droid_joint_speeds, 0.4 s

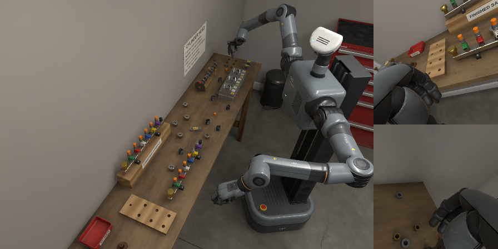R joints 8 132 -70 88 -72 25 -113, 271 -747 103, 1 1 -100, 8 -100 -1, 32, tips 17 20 124, 26 69 125, 6 69 125, -13 40 67. L joints 4 93 -5 108 81 -52 19, 560 464 162, 0 0 -100, -100 7 0, 41, tips 17 -18 124, 26 -75 124, 6 -76 125, -13 -40 67. Torso joints 664. Base. Camera 770 1046 1194, -6 -71 -71, -100 9 0

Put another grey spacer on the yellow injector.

[-0.16, -0.15, 0.23, -0.11, -0.22, 0.15, 0.35, 0.71, 0.000, 0.009, -0.001, -0.001, 0.002, 0.000, 0.000, 0.005, 0.000, 0.000, 0.000, 0.000, 0.00, 0.00, 0.00, 0.00, 0.00, 0.00, 0.00, 0.57, 0.000, 0.000, 0.000, 0.000, 0.000, 0.000, 0.000, 0.000, 0.000, 0.000, 0.000, 0.000, 0.000, 0.000, 0.000, 0.000]
